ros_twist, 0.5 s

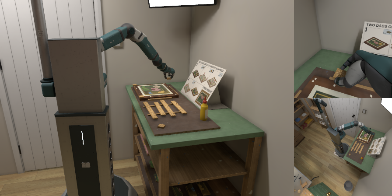R 590 -541 117, 58 4 -81, 7 -100 0, 18, tips 15 23 124, 15 68 126, 7 45 63. Base. Camera -1240 -344 562, 95 -1 -32, -1 -100 -1

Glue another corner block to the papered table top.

twist: {linear: {x: 0.191, y: 0.043, z: -0.086}, angular: {x: -0.01, y: 0.02, z: 0.24}}
gripper: {position: 0.003}
thumb: {thumb_x: 0.002, thumb_y: 0.010, thumb_z: -0.004}
index: {index_x: 0.004, index_y: -0.009, index_z: -0.004}
middle: {middle_x: 0.000, middle_y: 0.000, middle_z: -0.002}
cmd_vel: {linear: {x: 0.000, y: 0.000}, angular: {z: 0.000}}
